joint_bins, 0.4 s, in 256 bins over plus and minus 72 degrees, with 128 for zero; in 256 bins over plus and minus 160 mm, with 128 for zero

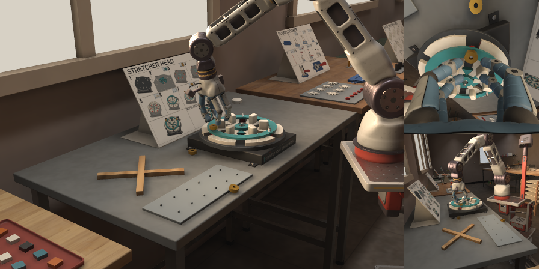R joints 1 31 95 -9 65 55, 829 -42 114, -18 -15 -97, 64 -77 0, 32, tips 18 -24 147, 18 24 146, -18 24 147, -18 -24 147. Torso joints 373. Base. Camera 771 1427 584, 7 -94 -34, -100 -7 -2

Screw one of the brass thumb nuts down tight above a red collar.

125 121 140 115 106 55 65 128 128 128 128 128 128 128 128 128 128 128 128 128 128 128 128
